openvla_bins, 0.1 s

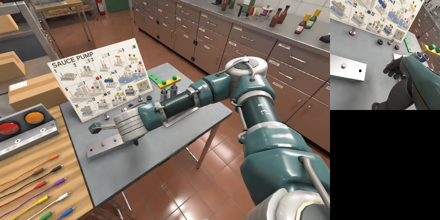R -111 91 594, -1 67 75, -10 -74 66, 70, tips 15 5 124, 21 89 125, 4 90 125, -12 90 121, -28 92 108. Base. Head -23 49. Camera 1467, 0 -66 -75

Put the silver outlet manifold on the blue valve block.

112 130 129 128 121 120 186 128 128 128 128 128 128 128 128 128 128 128 128 128 128 128 128 128 128 128 128
